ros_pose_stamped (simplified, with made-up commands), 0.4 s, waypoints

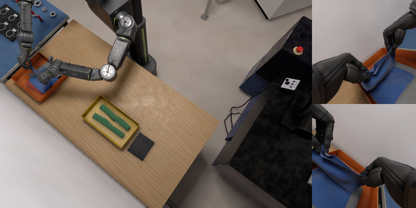R 677 -112 944, 18 18 -97, 96 19 21, 0, tips 13 35 105, 18 42 106, 3 40 106, -11 38 103, -23 40 92. L 653 18 949, 13 -38 -92, -96 20 -22, 0, tips 14 -34 105, 19 -45 106, 3 -39 106, -10 -38 102, -24 -40 92. Base. Camera 497 886 2095, -20 -21 -96, -72 70 0
right_pose: {position: {x: 0.6774, y: -0.1118, z: 0.9437}, orientation: {x: 0.624, y: 0.771, z: 0.127, w: 0.013}}
right_gripper: {position: 0.0000}
right_thumb: {thumb_x: 0.0135, thumb_y: 0.0353, thumb_z: 0.1048}
right_index: {index_x: 0.0184, index_y: 0.0424, index_z: 0.1056}
right_middle: {middle_x: 0.0032, middle_y: 0.0405, middle_z: 0.1062}
right_ring: {ring_x: -0.0108, ring_y: 0.0384, ring_z: 0.1026}
right_little: {little_x: -0.0233, little_y: 0.0399, little_z: 0.0918}
left_pose: {position: {x: 0.6534, y: 0.0179, z: 0.9488}, orientation: {x: 0.603, y: -0.771, z: 0.194, w: 0.069}}
left_gripper: {position: 0.0000}
left_thumb: {thumb_x: 0.0143, thumb_y: -0.0338, thumb_z: 0.1048}
left_index: {index_x: 0.0188, index_y: -0.0448, index_z: 0.1063}
left_middle: {middle_x: 0.0032, middle_y: -0.0388, middle_z: 0.1059}
left_ring: {ring_x: -0.0102, ring_y: -0.0379, ring_z: 0.1021}
left_little: {little_x: -0.0235, little_y: -0.0402, little_z: 0.0918}
base: {forward: 0.0000, left: 0.0000, turn_left: 0.000}

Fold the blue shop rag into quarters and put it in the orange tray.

right_pose: {position: {x: 0.6725, y: -0.1136, z: 0.9352}, orientation: {x: 0.628, y: 0.769, z: 0.120, w: 0.011}}
right_gripper: {position: 0.0002}
right_thumb: {thumb_x: 0.0184, thumb_y: 0.0741, thumb_z: 0.0790}
right_index: {index_x: 0.0151, index_y: 0.0195, index_z: 0.0936}
right_middle: {middle_x: 0.0044, middle_y: 0.0276, middle_z: 0.0985}
right_ring: {ring_x: -0.0107, ring_y: 0.0388, ring_z: 0.1025}
right_little: {little_x: -0.0226, little_y: 0.0396, little_z: 0.0916}
left_pose: {position: {x: 0.6495, y: 0.0178, z: 0.9428}, orientation: {x: 0.602, y: -0.775, z: 0.178, w: 0.069}}
left_thumb: {thumb_x: 0.0188, thumb_y: -0.0723, thumb_z: 0.0797}
left_index: {index_x: 0.0145, index_y: -0.0199, index_z: 0.0927}
left_middle: {middle_x: 0.0048, middle_y: -0.0271, middle_z: 0.0984}
left_little: {little_x: -0.0231, little_y: -0.0407, little_z: 0.0917}
base: {forward: 0.0002, left: -0.0001, turn_left: 0.000}
